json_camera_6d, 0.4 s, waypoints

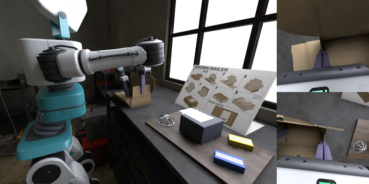R 23 -3 796, 3 95 30, 53 24 -81, 2. L -87 22 1013, 24 87 42, 53 25 -81, 3. Base. Camera 324, 1 -96 -28
{"right": {"position": [0.023, -0.003, 0.796], "rotation": [0.847, -0.184, 0.499, 0.531, 0.237, -0.814], "gripper": 0.002}, "left": {"position": [-0.087, 0.022, 1.013], "rotation": [0.814, -0.422, 0.399, 0.527, 0.247, -0.813], "gripper": 0.003}, "base": [0.000, 0.000, 0.000]}

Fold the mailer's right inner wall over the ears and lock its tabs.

{"right": {"position": [0.017, -0.005, 0.806], "rotation": [0.842, -0.204, 0.499, 0.537, 0.243, -0.808], "gripper": 0.000}, "left": {"position": [-0.087, 0.039, 1.018], "rotation": [0.819, -0.410, 0.401, 0.523, 0.247, -0.815], "gripper": 0.003}, "base": [0.000, 0.000, 0.000]}
